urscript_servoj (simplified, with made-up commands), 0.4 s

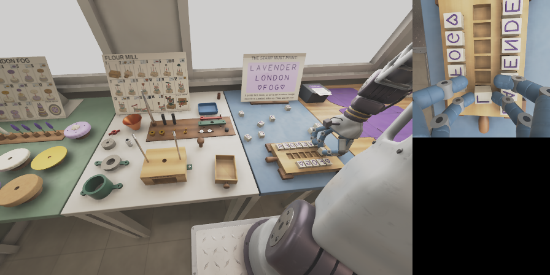R joints 47 24 118 2 49 -49, 609 -312 56, -9 15 -98, 100 1 -9, 33, tips 18 -25 131, 18 24 131, -18 23 148, -18 -18 147. Torso joints 298. Base. Camera 322 182 489, 67 -7 -73, -10 -99 0
servoj([0.8287, 0.4113, 2.0538, 0.0396, 0.8494, -0.8554])
rq_move(188)
set_thumb([0.018, -0.025, 0.131])
set_index([0.018, 0.024, 0.131])
set_middle([-0.018, 0.023, 0.148])
set_ring([-0.018, -0.018, 0.147])
set_torso([0.298])
set_base([0.000, 0.000, 0.0000])

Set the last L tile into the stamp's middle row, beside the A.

servoj([0.8256, 0.3938, 2.0917, 0.0336, 0.7771, -0.8517])
set_middle([-0.018, 0.018, 0.146])
set_ring([-0.018, -0.011, 0.145])
